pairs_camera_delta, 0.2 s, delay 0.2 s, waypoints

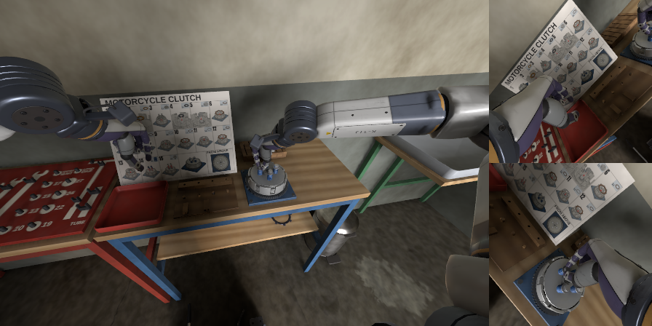R 53 7 558, 0 76 65, -53 -56 64, 0, tips 14 36 124, 16 57 125, 7 44 65, -9 40 58, -21 41 53. L -252 -4 426, 0 76 65, -9 65 -75, 11, tips 15 -28 124, 15 -66 126, 7 -43 74, -10 -40 66, -22 -39 59. Base. Camera 1308, 0 -76 -65

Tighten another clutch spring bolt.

R: position x=+0 y=+2 z=+1 rotation rx=-0.1 ry=+37.0 rz=+31.7 grip=+1 thumb thumb_x=+3 thumb_y=+15 thumb_z=-5 index index_x=+2 index_y=-13 index_z=-4 middle middle_x=+0 middle_y=+1 middle_z=-2 ring ring_x=+0 ring_y=+1 ring_z=-1 little little_x=+0 little_y=+1 little_z=-2 | L: position x=+1 y=-1 z=+0 rotation rx=-0.2 ry=+0.3 rz=+0.0 grip=+1 thumb thumb_x=+0 thumb_y=+1 thumb_z=+0 index index_x=+0 index_y=+0 index_z=+0 middle middle_x=+0 middle_y=+0 middle_z=-1 ring ring_x=+0 ring_y=+0 ring_z=-1 little little_x=+1 little_y=+0 little_z=+0 | base forward=-1 left=+0 turn_left=+0.0
